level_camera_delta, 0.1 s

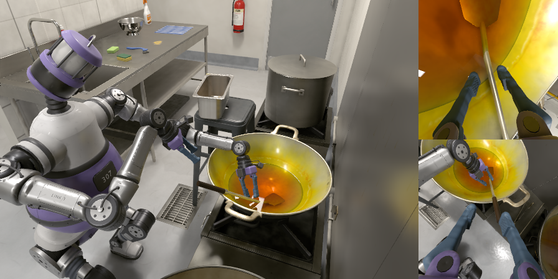R -66 640 818, 60 79 11, 19 0 -98, 48. L 173 912 873, 19 75 -63, 66 -57 -48, 36. Camera 1172, -1 57 82, 100 1 0

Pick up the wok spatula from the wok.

R500500501 L503513489500500500500
